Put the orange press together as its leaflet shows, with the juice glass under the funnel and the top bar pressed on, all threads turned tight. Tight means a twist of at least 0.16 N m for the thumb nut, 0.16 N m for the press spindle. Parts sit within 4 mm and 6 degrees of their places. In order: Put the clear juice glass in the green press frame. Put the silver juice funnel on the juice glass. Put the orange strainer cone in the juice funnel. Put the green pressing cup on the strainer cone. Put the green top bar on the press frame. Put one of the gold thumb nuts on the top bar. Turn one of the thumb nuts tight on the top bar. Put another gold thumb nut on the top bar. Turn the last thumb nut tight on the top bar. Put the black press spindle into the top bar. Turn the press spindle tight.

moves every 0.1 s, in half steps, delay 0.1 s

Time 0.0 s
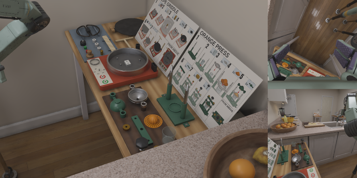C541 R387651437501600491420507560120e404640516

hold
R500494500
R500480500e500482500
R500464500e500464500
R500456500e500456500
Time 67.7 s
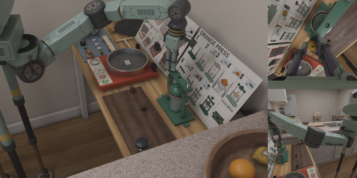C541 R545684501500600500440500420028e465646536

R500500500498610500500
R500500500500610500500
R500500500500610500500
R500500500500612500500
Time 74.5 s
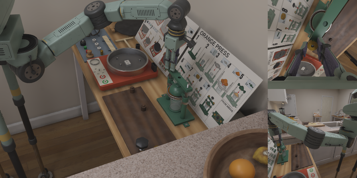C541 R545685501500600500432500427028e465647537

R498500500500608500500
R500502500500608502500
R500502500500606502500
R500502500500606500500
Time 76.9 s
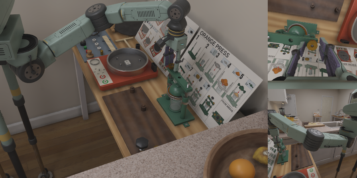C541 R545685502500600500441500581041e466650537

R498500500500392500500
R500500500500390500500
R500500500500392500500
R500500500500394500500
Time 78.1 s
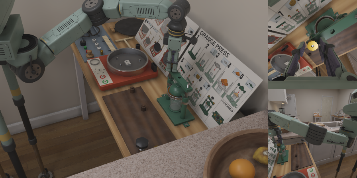C541 R545685502500600500490500401041e463642536

R500500500500394500500
R500500500500392500500
R500500500500394500500e500494498
R500500500500394500500e502504502
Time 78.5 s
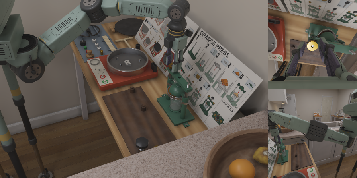C541 R545685502500600500564500423041e462639535

R500500500500394502500
R500500500500394502500e502500498
R500500498500392500500e502504502
R500502500500392500500
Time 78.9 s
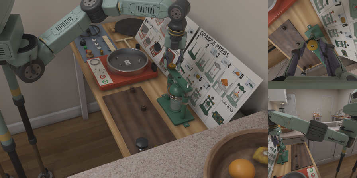C541 R545685501500600500600500492041e462639535

R500500500500394500500
R500498500502404500500
R500498500502426500470
R500500500500488500500
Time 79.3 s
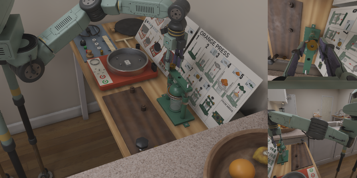C541 R545685501500600500579500561041e462637534

R500500500498548500500
R500500500498584500500
R500502500500602500500
R500502502500606500500
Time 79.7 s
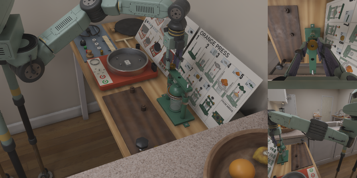C541 R545685501500600500596500528028e462638535

R500502502500608500500
R500502502500606500500
R500502500500606500500
R500502500500606500500
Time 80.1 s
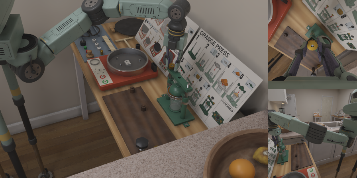C541 R545685501500600500587500450028e463641536

R500502500500608500500
R500502500498606500500
R500502500498608500500
R500502500500608500500
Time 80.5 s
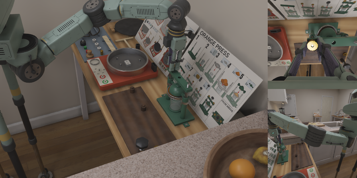C541 R545685501500600500525500403028e464644537

R500502500500608500500
R500502500498608500500
R500502500498608500500
R500502500500606500500
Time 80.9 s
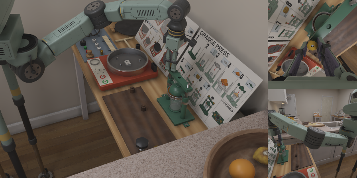C541 R545685502500600500447500415028e465647537

R500502500500606500500
R500502500498606500500
R500502500500606500500
R500502500500608500500
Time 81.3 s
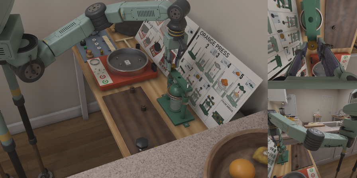C541 R545685502500600500402500478028e466649537

R500502500500606502500e498496498
R500502500500604500500
R500502500500608500500
R500502500500608502500
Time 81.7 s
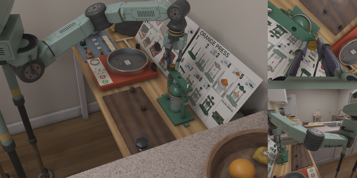C541 R545685501500600500417500555028e466650537

R500502500500606500500
R500502500500606500500
R500502500500606500500
R500502500500596500500
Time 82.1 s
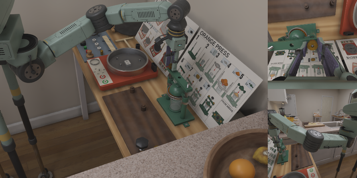C541 R545685501500600500481500598028e467652537

R500502500500580502500
R500502502500548502500
hold
R500502502500502500500
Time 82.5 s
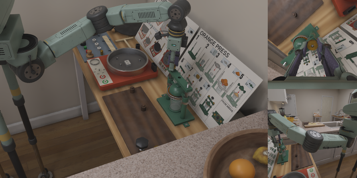C541 R545685501500600500529500596028e467653537

hold
R500502500500494500513
R500502500500466500500
R500500500500434500500
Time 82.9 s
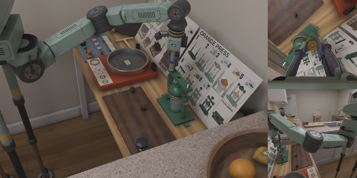C541 R545685501500600500524500597032e467653537

R500498500500412500500
R500498500500400500500
R500500500500394500500
R500500500500394500500
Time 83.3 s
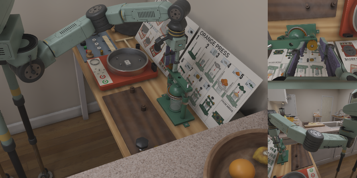C541 R545685502500600500459500591041e467651537

R500500500500390500500
R500500500500392500500
R500500500500392500500
R500500500502394500500
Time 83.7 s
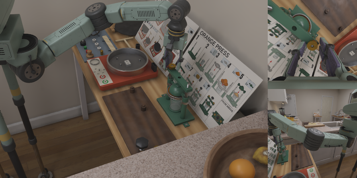C541 R545685502500600500406500534041e466649537

R500498500500392500500
R500500500500394500500
R500500500500396500500
R500500500500396500500
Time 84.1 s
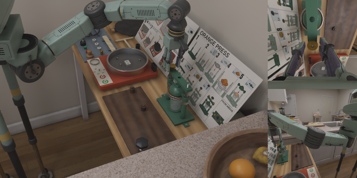C541 R545685502500600500410500455041e465647537

R500500500500392500500
R500500500500390500500
R500500500500392500500
R500500500500392500500
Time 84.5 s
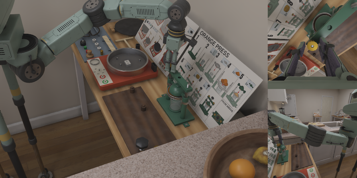C541 R545685501500600500470500405041e464644537

R498500500500394500500
R500500500500392500500
R500500500500394500500
R500500500500392502500
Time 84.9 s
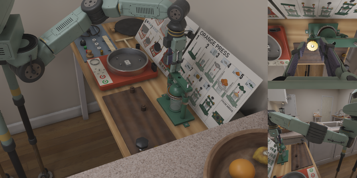C541 R545685502500600500547500412041e463641536

R500498500500394502500e500494496
R500498500500394500500e500502500
R500502502502392500500
R500500500502394500500e500500500
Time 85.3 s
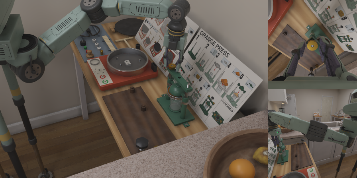C541 R545685502500600500596500472041e462639535

R500498498500392500500
R500502500500394500500e500498500
R500502502500404500500
R500500500500426500470
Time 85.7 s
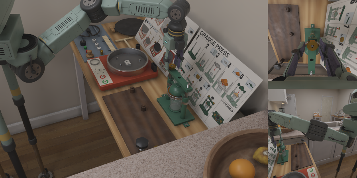C541 R545685501500600500587500549041e462638535

R500498500500486500500
R500500500500548500500
R500502500500586500500
R500500500500602500500
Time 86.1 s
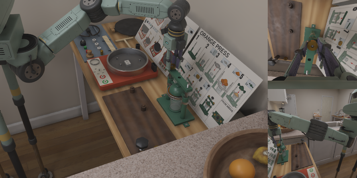C541 R545685501500600500589500545028e462638535

R500500500500606500500
R500500500500608500500
R500500500498606500500
R500500500498606500500
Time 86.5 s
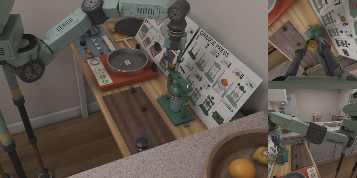C541 R545685501500600500595500468028e463641536

R500500500500606500500
R500500500500606500500
R500500500498608500500
R500500500500606500500
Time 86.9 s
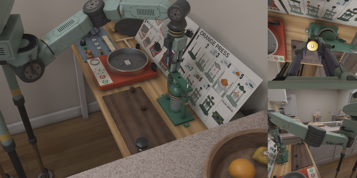C541 R545685502500600500544500410028e464644537

R500500500500608500500
R500500500498610500500
R500500500498608500500
R500500500500606500500
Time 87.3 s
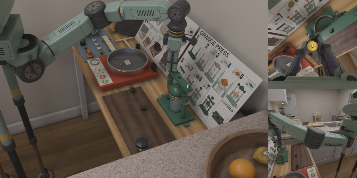C541 R545685501500600500466500406028e465647537

R500500500500608500500
R500500500498608500500
R500500500500608500500
R500500500500606500500
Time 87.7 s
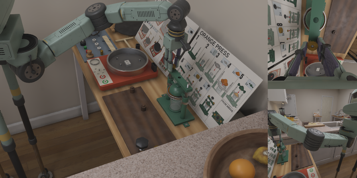C541 R545686501500600500409500459028e466650537

R500500500500608502500e500500498
R500500500500608500500e498492498
R500500502500608500500
R500500502500606502500
